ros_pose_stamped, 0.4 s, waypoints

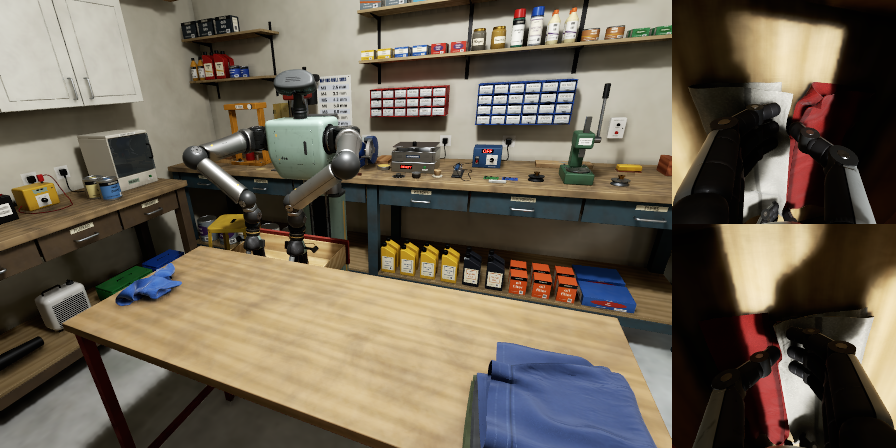R 424 -86 735, 19 0 -98, -98 0 -19, 7, tips 0 -13 145, 23 11 146, 0 11 146, -23 11 146. L 415 124 739, 20 -1 -98, 98 0 20, 11, tips 0 15 145, 23 -13 146, 0 -13 146, -23 -13 146. Base. Camera 1491 842 1463, -84 -40 -37, -41 91 -5
right_pose: {position: {x: 0.4240, y: -0.0860, z: 0.7345}, orientation: {x: -0.704, y: 0.703, z: -0.067, w: 0.069}}
right_gripper: {position: 0.0069}
right_thumb: {thumb_x: 0.0000, thumb_y: -0.0134, thumb_z: 0.1449}
right_index: {index_x: 0.0230, index_y: 0.0114, index_z: 0.1464}
right_middle: {middle_x: 0.0000, middle_y: 0.0112, middle_z: 0.1463}
right_ring: {ring_x: -0.0230, ring_y: 0.0115, ring_z: 0.1465}
left_pose: {position: {x: 0.4153, y: 0.1241, z: 0.7386}, orientation: {x: 0.706, y: 0.702, z: 0.066, w: 0.073}}
left_gripper: {position: 0.0108}
left_thumb: {thumb_x: 0.0000, thumb_y: 0.0152, thumb_z: 0.1450}
left_index: {index_x: 0.0230, index_y: -0.0131, index_z: 0.1464}
left_middle: {middle_x: 0.0000, middle_y: -0.0133, middle_z: 0.1463}
left_ring: {ring_x: -0.0230, ring_y: -0.0134, ring_z: 0.1465}
base: {forward: 0.0000, left: 0.0000, turn_left: 0.000}

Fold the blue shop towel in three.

right_pose: {position: {x: 0.4255, y: -0.0860, z: 0.7377}, orientation: {x: -0.702, y: 0.701, z: -0.089, w: 0.088}}
right_gripper: {position: 0.0334}
right_thumb: {thumb_x: 0.0000, thumb_y: -0.0278, thumb_z: 0.1450}
right_index: {index_x: 0.0230, index_y: 0.0254, index_z: 0.1464}
right_middle: {middle_x: 0.0000, middle_y: 0.0262, middle_z: 0.1462}
right_ring: {ring_x: -0.0230, ring_y: 0.0263, ring_z: 0.1464}
left_pose: {position: {x: 0.4176, y: 0.1241, z: 0.7415}, orientation: {x: 0.703, y: 0.699, z: 0.089, w: 0.097}}
left_gripper: {position: 0.0347}
left_thumb: {thumb_x: 0.0000, thumb_y: 0.0282, thumb_z: 0.1450}
left_index: {index_x: 0.0230, index_y: -0.0265, index_z: 0.1463}
left_middle: {middle_x: 0.0000, middle_y: -0.0265, middle_z: 0.1462}
left_ring: {ring_x: -0.0230, ring_y: -0.0265, ring_z: 0.1464}
base: {forward: -0.0001, left: 0.0000, turn_left: 0.000}
